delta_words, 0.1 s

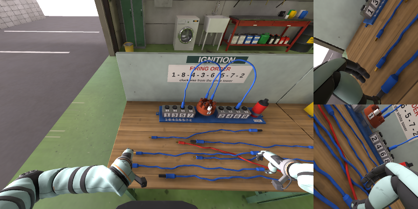R 472 546 177, 20 98 0, 1 0 100, 38, tips 13 14 104, 18 64 106, 4 64 105. L -125 548 188, -19 98 1, -2 1 -100, 40, tips 13 -13 104, 18 -66 105, 3 -66 105. Base. Head 0 38. Camera 611, 0 70 71, 100 0 0

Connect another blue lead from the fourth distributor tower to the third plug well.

R right 3 down 2 tipaway 0t500500500i500500500m500500500 L right 3 tipaway 0 open 1t500499500i500500500m500500500 B500501500
